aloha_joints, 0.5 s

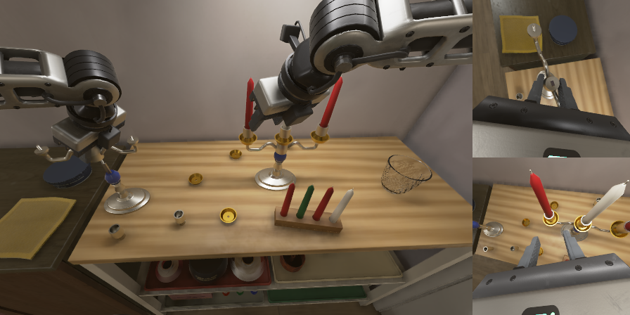R joints 120 42 -106 121 -99 65 63, 460 -96 264, 53 19 -83, 34 -94 0, 46. L joints 112 43 -114 108 -104 97 127, 471 283 199, 23 51 -83, 91 -41 0, 28. Torso joints 375. Base. Head -5 43. Camera 123 -7 479, 73 -6 -68, -8 -100 0
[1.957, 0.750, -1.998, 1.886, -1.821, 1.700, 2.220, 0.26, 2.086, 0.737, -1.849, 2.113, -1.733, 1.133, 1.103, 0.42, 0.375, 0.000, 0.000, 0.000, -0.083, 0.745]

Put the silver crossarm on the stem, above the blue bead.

[1.928, 0.736, -2.003, 1.857, -1.844, 1.677, 2.218, 0.00, 2.086, 0.738, -1.849, 2.114, -1.733, 1.133, 1.103, 0.42, 0.375, 0.000, 0.000, 0.000, -0.083, 0.745]
